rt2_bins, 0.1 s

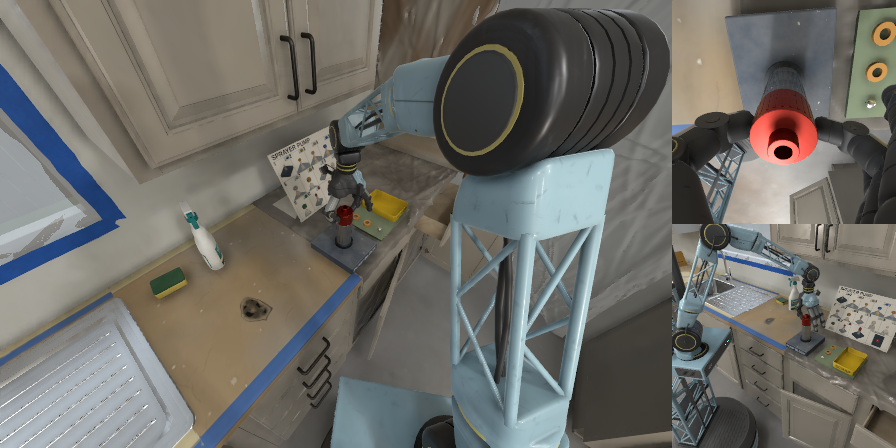R 628 291 1089, -1 1 -100, 80 -60 -1, 48, tips 0 -37 164, 30 97 176, 0 35 164, -30 96 176. Base. Head 10 44. Camera 21 218 1640, 71 12 -70, 17 -99 0

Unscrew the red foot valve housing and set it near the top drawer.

0 128 128 128 128 128 162 198 128 128 128 128 128 128 128 128 128 128 128 128 128 128 128 128 128
